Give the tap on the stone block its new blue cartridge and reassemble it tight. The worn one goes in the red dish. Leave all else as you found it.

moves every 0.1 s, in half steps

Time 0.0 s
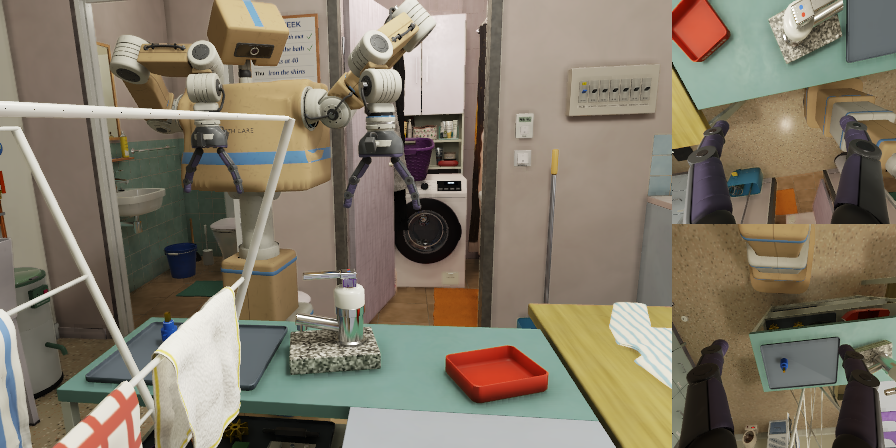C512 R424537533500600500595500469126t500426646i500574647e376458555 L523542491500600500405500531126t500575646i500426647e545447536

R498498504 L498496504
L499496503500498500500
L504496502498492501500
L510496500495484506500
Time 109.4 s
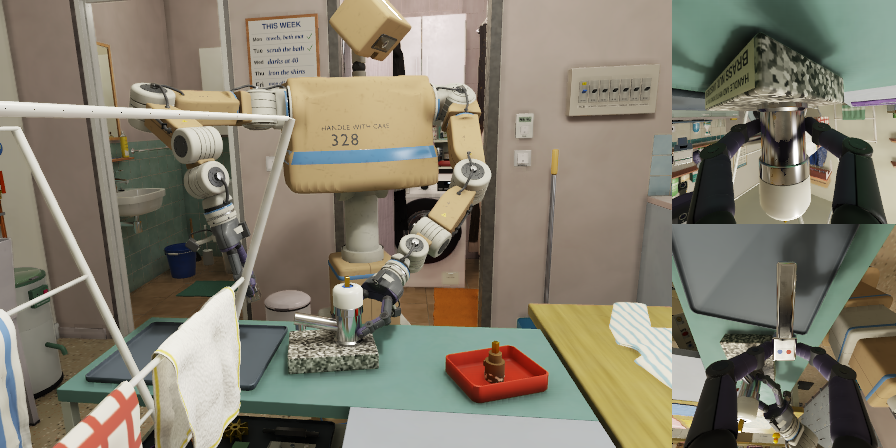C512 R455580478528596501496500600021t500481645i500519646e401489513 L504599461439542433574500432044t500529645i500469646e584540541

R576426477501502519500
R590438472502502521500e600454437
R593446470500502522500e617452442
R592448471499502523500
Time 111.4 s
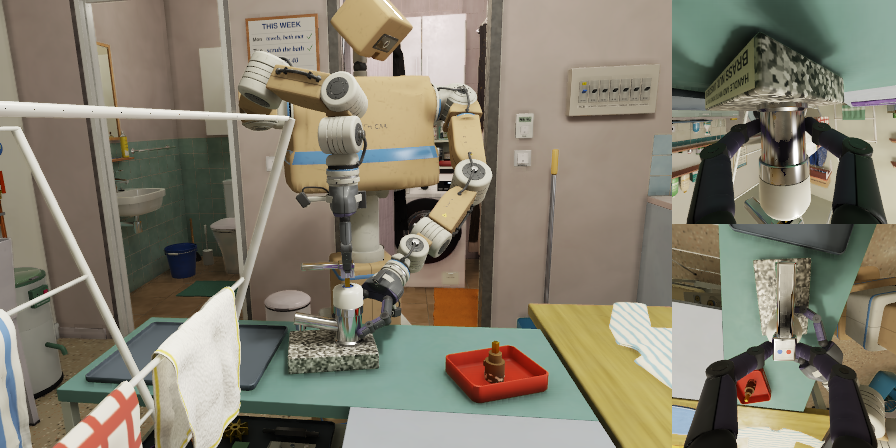C512 R504565460502600501501499600021t500481645i500519646e466478497 L504599461439542433574500432044t500529645i500469646e584540541

R501512504
hold
hold
hold
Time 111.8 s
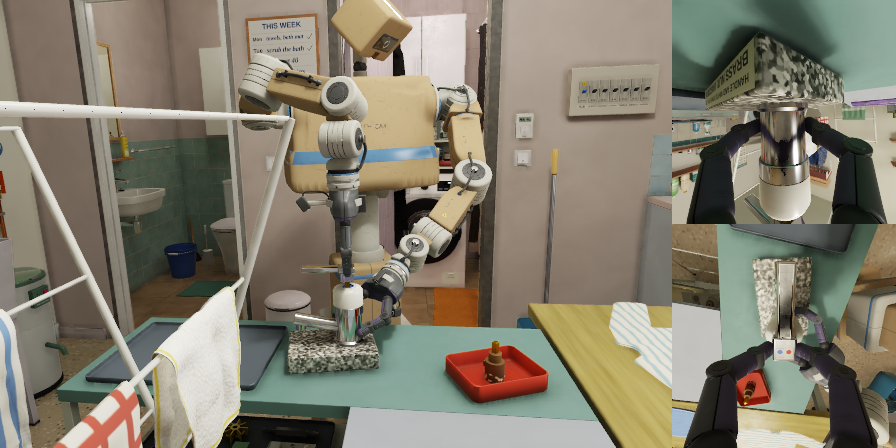C512 R503567460502600501501499600021t500482645i500519646e466479496 L504599461439542434574500432044t500529645i500469646e584540541

R499506503
R499512503
R502514503
R502512503
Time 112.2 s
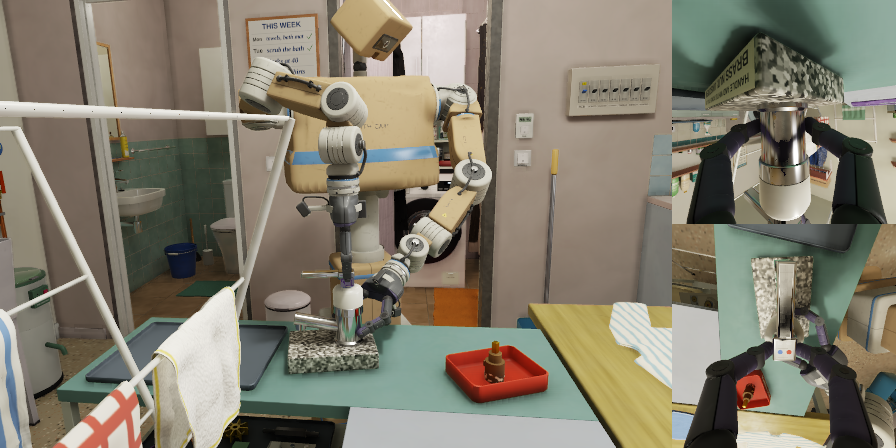C512 R503569460502600501501499600020t500482645i500519646e466481496 L504599461439542434574500432044t500529645i500469646e584540541

R501512504
R501518504
R502522503
R502526503
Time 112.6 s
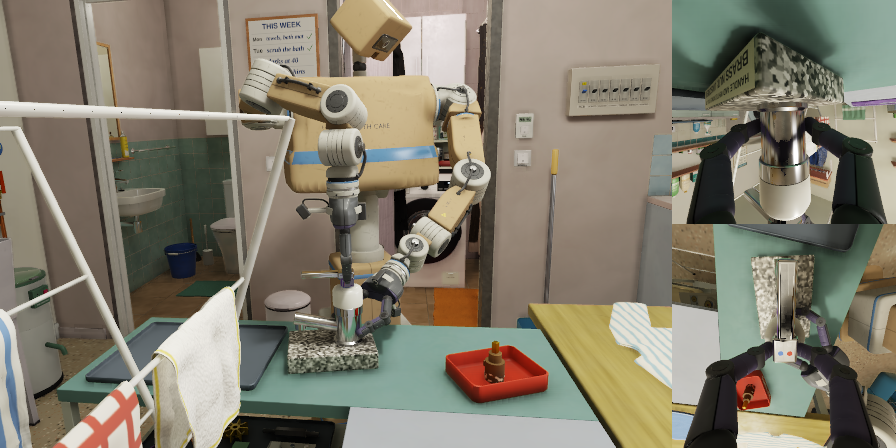C512 R503571460502600500501500600020t500482644i500519646e466482496 L504599461438542434573500432044t500529645i500469646e583540541

hold
hold
hold
R499502503
R499498503
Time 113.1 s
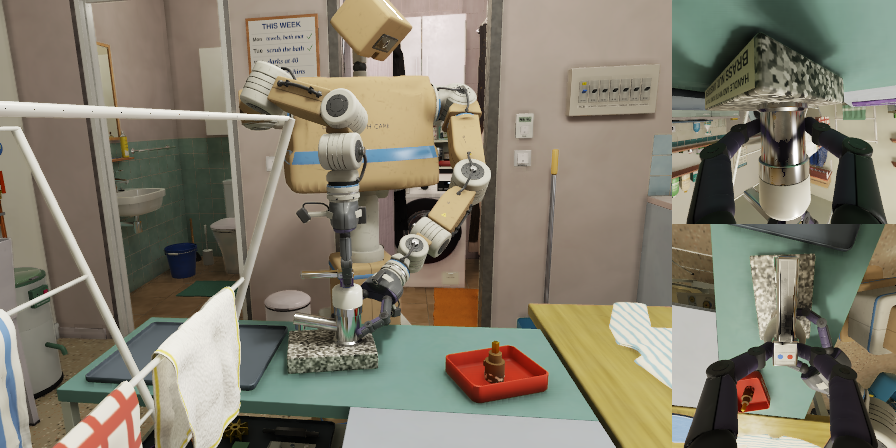C512 R503572460502600501501499600018t500483644i500518645e467483496 L504599461438542434573501432044t500529645i500469646e583540541

R501494502
R502492503
R501490504498500501500
hold
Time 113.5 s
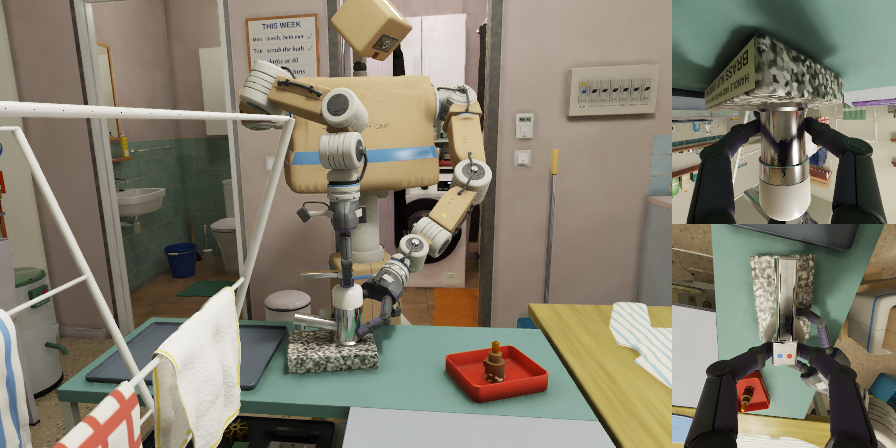C512 R504572460501600501501499600019t500483645i500518645e467483496 L504599461438542434573501432044t500529645i500469646e584540541

R501492502
hold
hold
R499496503t500522490i500467484 L504500502t500476491i500537486
Rt500508497i500488496 L499498503t500491498i500513497
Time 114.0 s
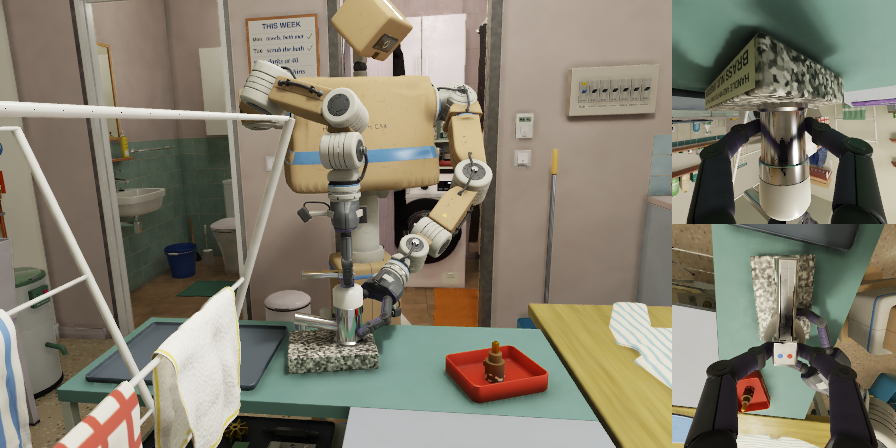C512 R504572460501600501501499600019t500483645i500518645e467483496 L504598461439543434573500432044t500529645i500469646e584540541

R499498503t500499500i500501500 L498496501t500501500i500499500
R499496503t500497500i500503500 L501496502t500503500i500497500
R499484506t500495500i500504500 L507492510t500504500i500495500
R500470507t500488500i500510500 L515486519t500513500i500488500
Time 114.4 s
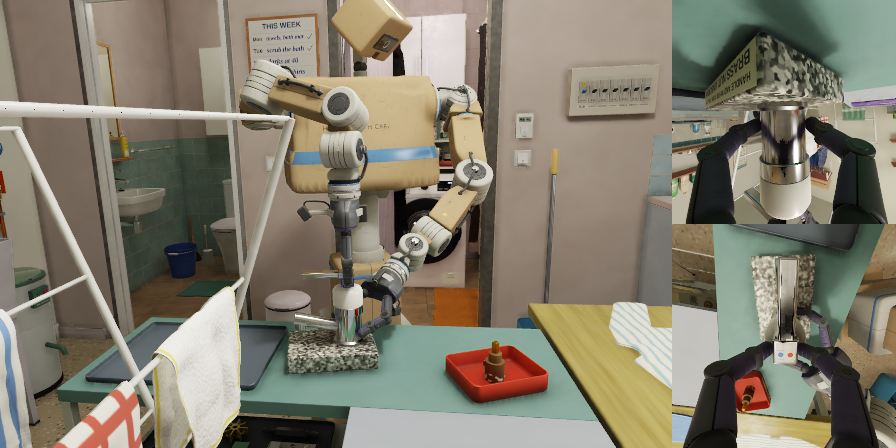C512 R504571460501600500501500600027t500479645i500523646e466482496 L505598461439543434574500432051t500533645i500466646e585540540

R502456513t500489501i500511500 L525478529
R503446522t500493501i500507500 L533470538t500508500i500494500
R505440535e488450508 L538462542t500502500
R507440546i500499500e485446510 L538456542
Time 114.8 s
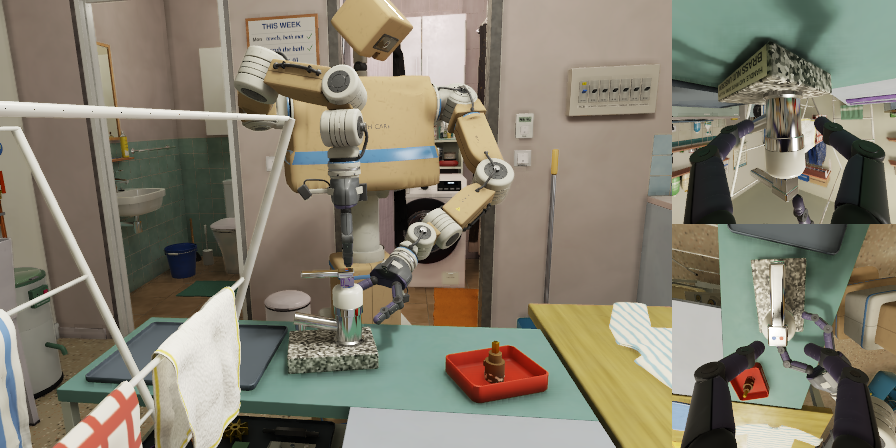C512 R504560463501600500501500600046t500469646i500531646e463474497 L511593468439543433574500433071t500544646i500456646e599539541

R505452543e491462508 L537448543
R503470529e497478507 L534448540
R501484516e503488505 L528458530
L516474520
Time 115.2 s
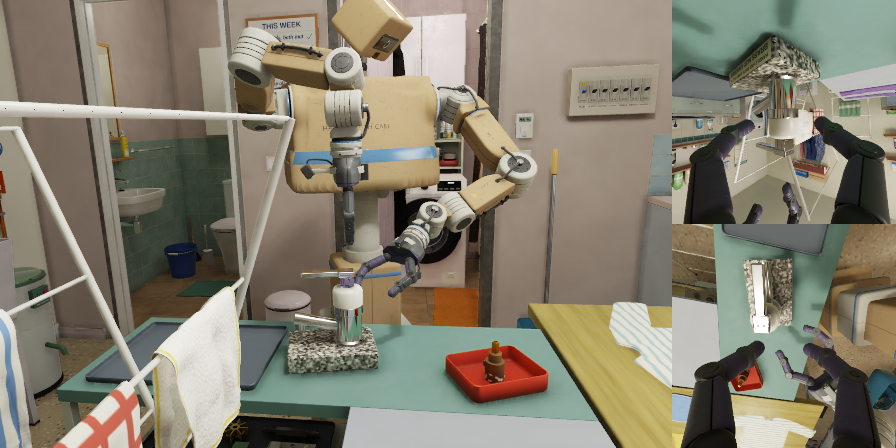C512 R505553470501600500501500600045t500469646i500531646e461467499 L519583476439543433574500433071t500544646i500456646e613536543

L505486511
L501494504
R498498504
L499498503
hold
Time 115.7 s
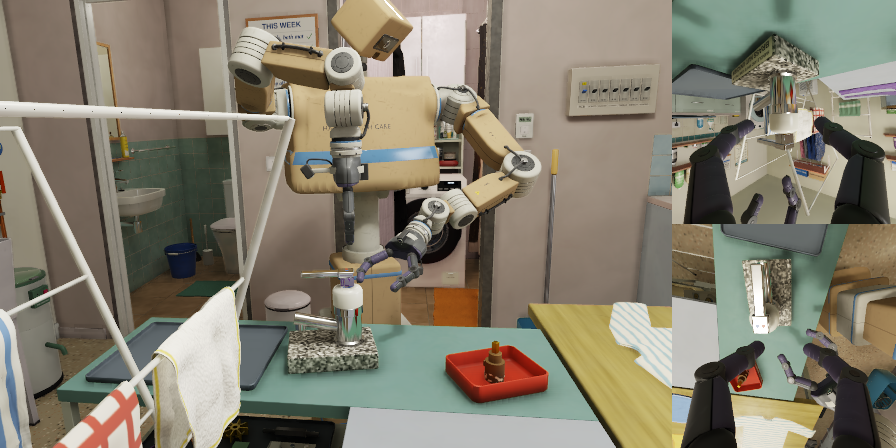C512 R505553470501600500501500600045t500469646i500530646e461467499 L520581478439543434574500432071t500544646i500456646e614536543

hold
hold
L498498504
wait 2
L498498501
hold
R498500501t500505500i500496500
R498504497
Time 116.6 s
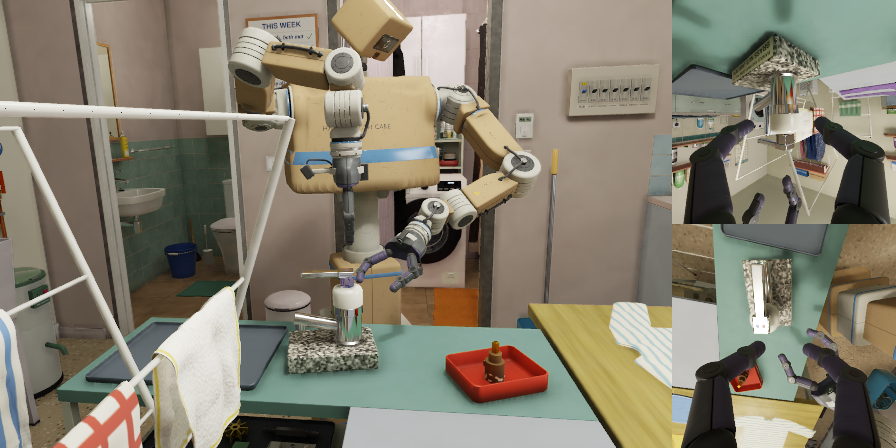C512 R505554469501600500501500600041t500472646i500529646e461467498 L519582478439543434574500432071t500544646i500456646e614536543

R497508492t500505500i500496500
R498510489t500505500i500496500
R498512489t500505500i500496500
R496512491t500505500i500496500
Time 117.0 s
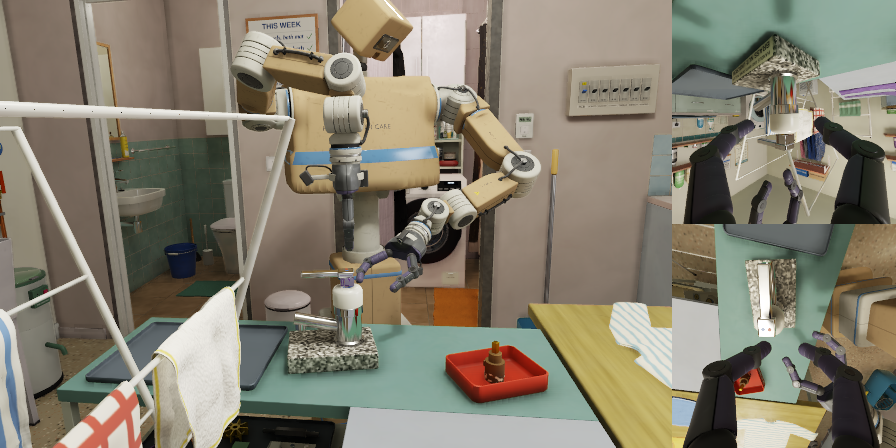C512 R505557467501600501501499600030t500478646i500524646e462469498 L519582478439543434574500432071t500544646i500456646e614536543

R496512491t500505500i500496500
R496512491498500501500t500505500i500496500
R496512491t500505500i500496500
R498512489t500505500i500496500
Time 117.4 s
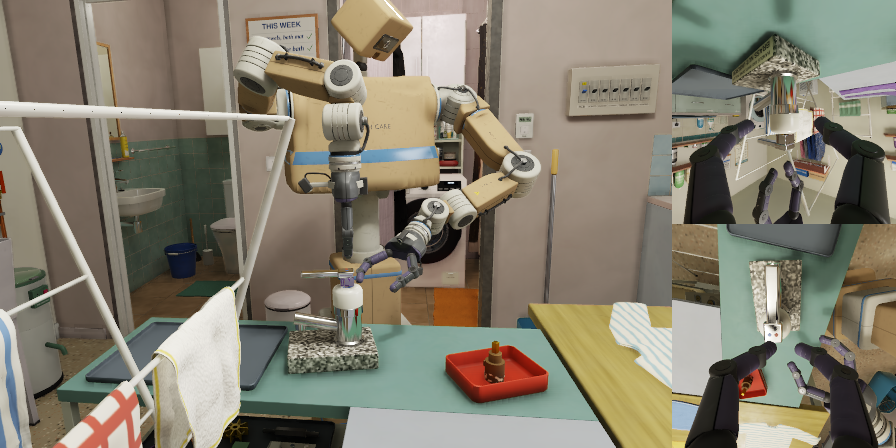C512 R504560464501600500501500600019t500484646i500520646e464471498 L519582478439543434574500432071t500544646i500456646e614536543

R498512489500498500500t500505500i500496500
R496512491t500505500i500496500
R496514491t500505500i500496500
R495514493498500501500t500505500i500496500
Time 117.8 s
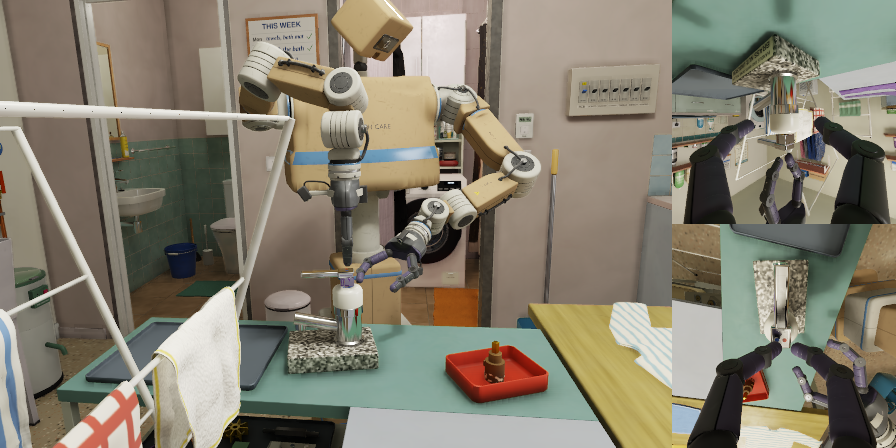C512 R504563461500600501500499600008t500490646i500515646e466474497 L519582478439543434574500432071t500544646i500456646e614536543

R498514497t500505500i500496500
R497510499t500504500i500496500
R499510503t500503500i500496500
R498510504i500496500
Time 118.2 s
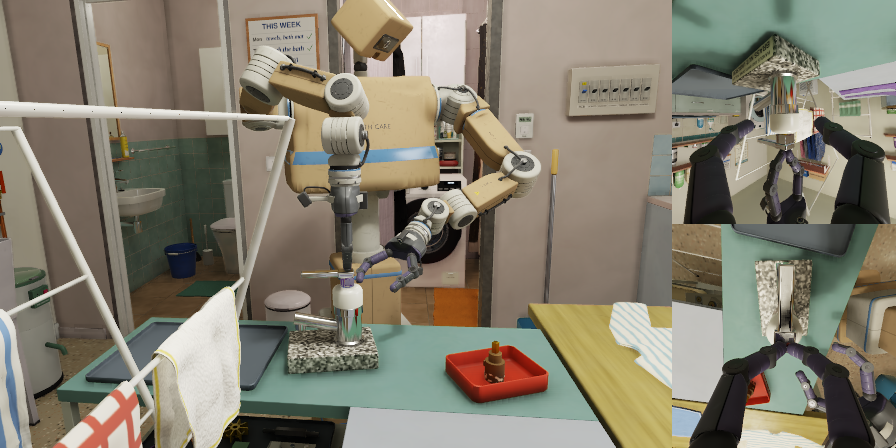C512 R504565460500600500500500600000t500495646i500511646e467476497 L519581478439543434574500432071t500544646i500456646e614536543

R499514506i500496500
R499518506i500496500
R499524506
R499528506i500496500
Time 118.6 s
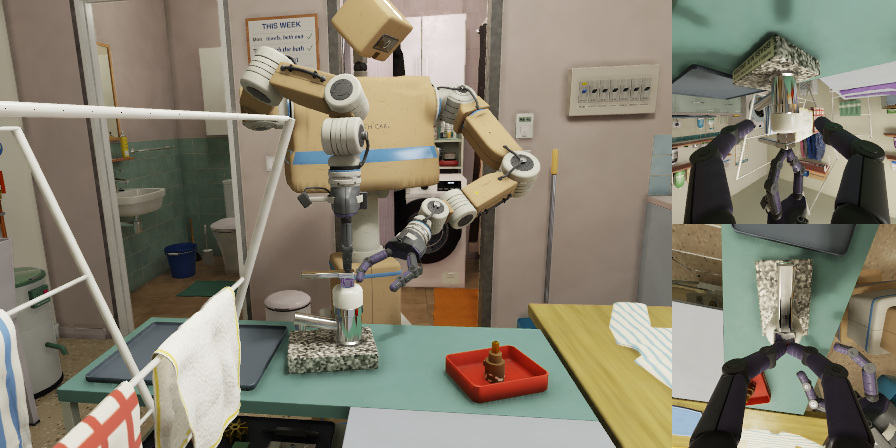C512 R504566460500600499501501600000t500495646i500511646e467477497 L519581478439543433574500432071t500544646i500456646e614536543

R499530506
hold
Rt500504498i500493497
Rt500515492i500476488
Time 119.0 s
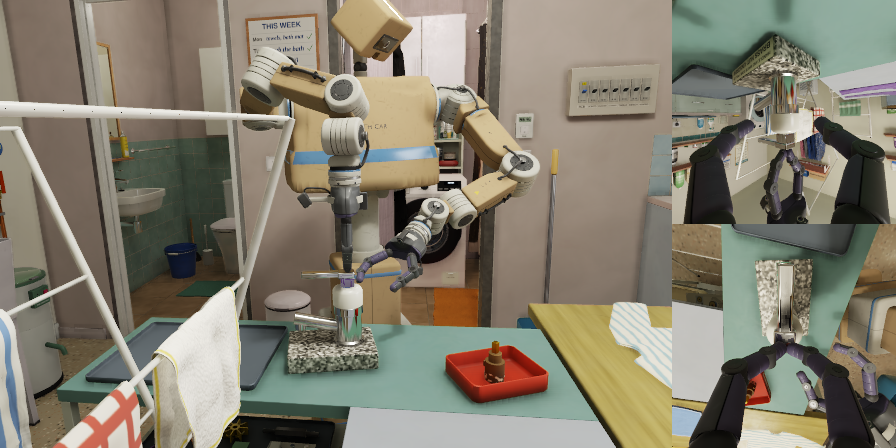C512 R504566460500600499501501600000t500496644i500510645e467477497 L519582478439543434574500432071t500544646i500456646e614536543

Rt500525484i500462476
R498524511t500526483i500461473
R498514511i500462474
R498504511
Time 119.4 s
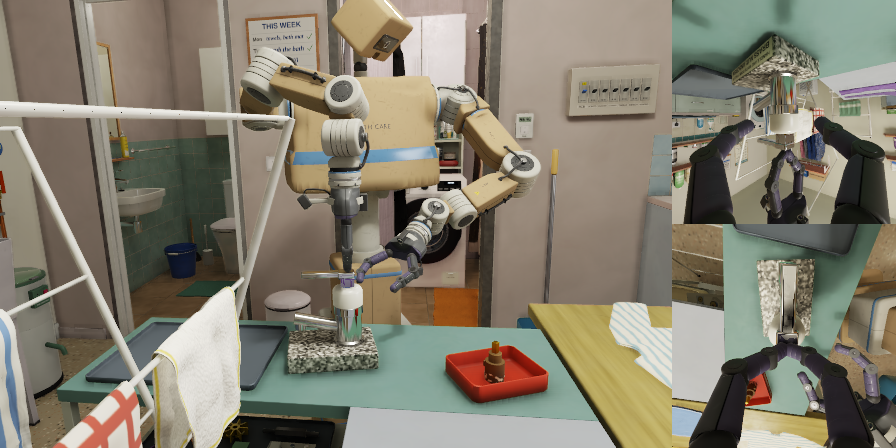C512 R504566459500600499500501600000t500498643i500507644e467477497 L519582477439543434574500432071t500544646i500456646e614536543

R498494511t500498503i500500503
R498478511t500480503i500515503
R498464508t500478502i500523502
R499456513t500476500
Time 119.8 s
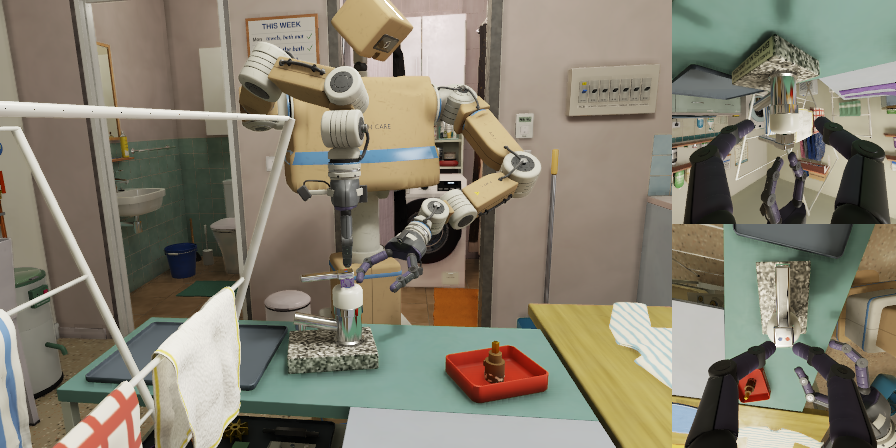C512 R504561461500600500500500600027t500479646i500522647e466474497 L519582478439543434574500432071t500544646i500456646e614536543

R502458521
R503462529t500493500
R504468534
R503470532
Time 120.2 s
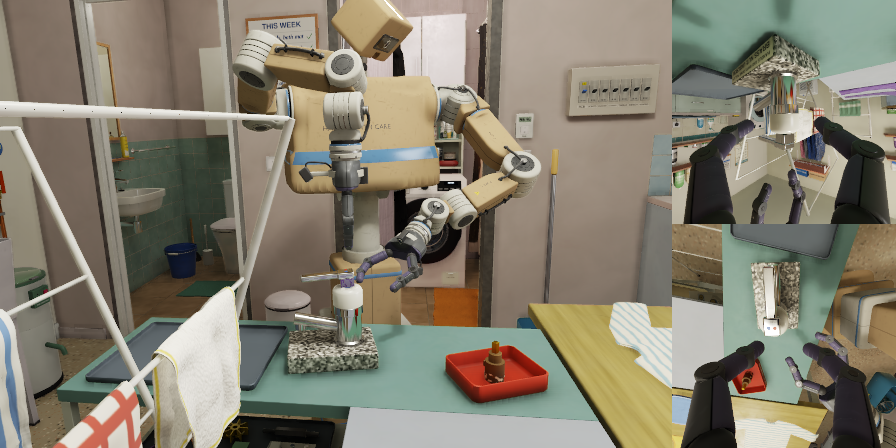C512 R505554466500600499500501600045t500469646i500530647e463468498 L519582478439543434574500432071t500544646i500456646e614536544

R502476528
R501484519
hold
R499498506
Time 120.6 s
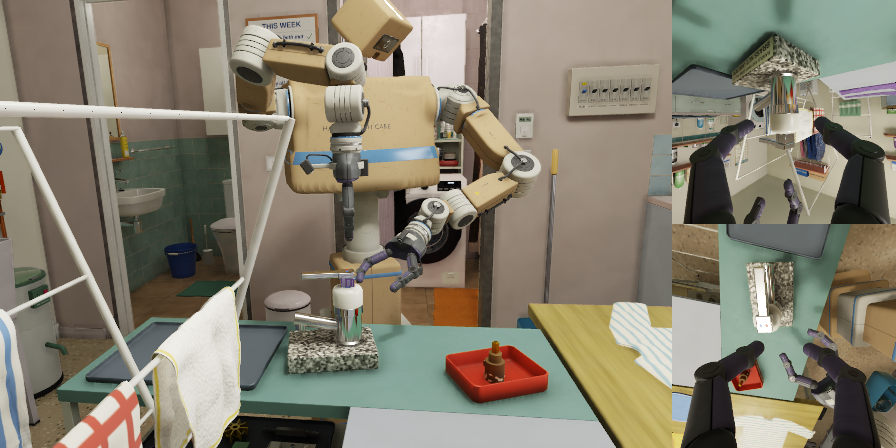C512 R505551469500600500500500600045t500469646i500530647e462466499 L519582478439543434574500432071t500544646i500456646e614536543

hold
hold
hold
hold
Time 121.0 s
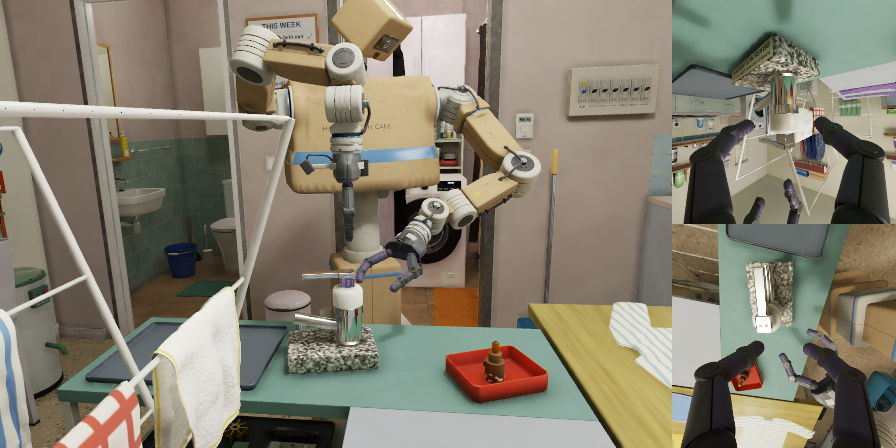C512 R505551469500600500500500600045t500469646i500530647e462466499 L519582478439543434574500432071t500544646i500456646e614536543

hold
hold
hold
hold
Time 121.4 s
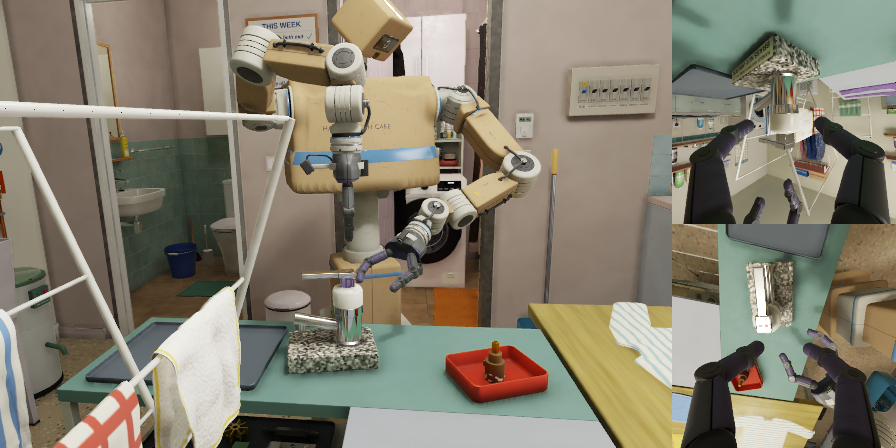C512 R505551469500600500500500600045t500469646i500530647e462466499 L519582478439543434574500432071t500544646i500456646e614536543

done
